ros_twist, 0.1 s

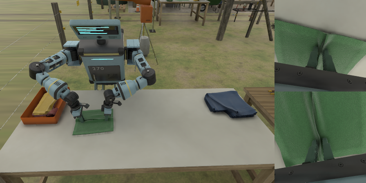R 498 -145 16, 0 17 -98, 100 6 1, 14. L 490 28 17, 2 -18 -98, 100 7 1, 14. Base. Camera 1429 187 931, -81 6 -58, 6 100 1

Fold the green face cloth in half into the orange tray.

right_twist: {linear: {x: 0.000, y: 0.000, z: 0.000}, angular: {x: 0.00, y: 0.00, z: 0.00}}
right_gripper: {position: 0.006}
left_twist: {linear: {x: 0.000, y: 0.000, z: 0.000}, angular: {x: 0.00, y: 0.00, z: 0.00}}
left_gripper: {position: 0.006}
cmd_vel: {linear: {x: 0.000, y: 0.000}, angular: {z: 0.00}}
